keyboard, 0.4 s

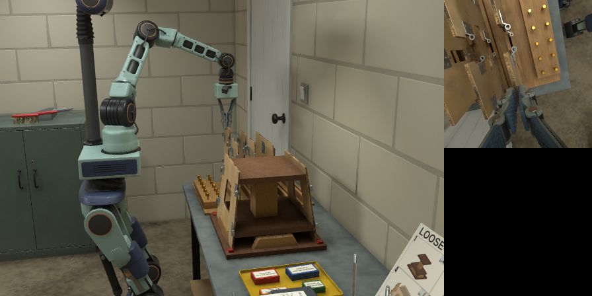R 13 438 2121, 0 100 -1, -98 0 -20, 5. Base. Camera 742, 0 25 97, 100 2 0

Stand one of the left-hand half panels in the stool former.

> a45 r51 s59 i2 q4 j6 x5
